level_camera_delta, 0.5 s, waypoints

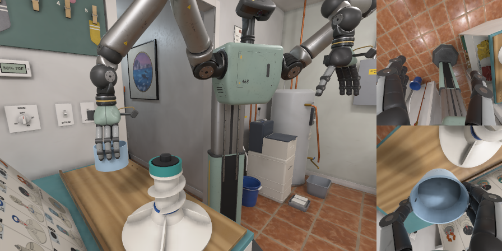R -262 194 568, -1 100 0, 31 0 -95, 97, tips 0 -58 145, 23 52 147, 0 57 147, -23 52 147. L 529 13 652, 0 100 0, -96 0 -29, 126, tips 0 76 145, 23 -74 147, 0 -74 147, -23 -74 147. Base. Camera 425, 0 20 98, 100 1 0

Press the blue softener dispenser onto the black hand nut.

R646415386500486500485t500522500i500487500m500486501r500487500 L501500500500500500500 B500500500
